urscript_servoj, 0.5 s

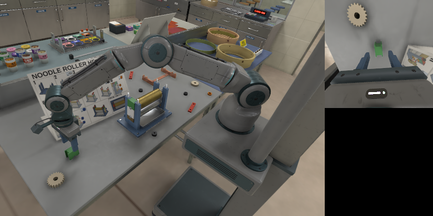R joints -40 67 18 59 -20 57 145, 502 505 73, 0 0 -100, 100 7 0, 55. Torso joints 595. Base. Camera -50 713 717, 44 -64 -63, -76 -64 12
servoj([-0.7051, 1.1756, 0.3160, 1.0241, -0.3489, 0.9918, 2.5263])
rq_move(128)
set_torso([0.595])
set_base([0.000, 0.000, 0.0000])

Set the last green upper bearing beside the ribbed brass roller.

servoj([-0.7167, 1.2370, 0.3001, 0.9990, -0.3489, 0.9521, 2.5248])
set_base([0.000, 0.000, 0.0003])
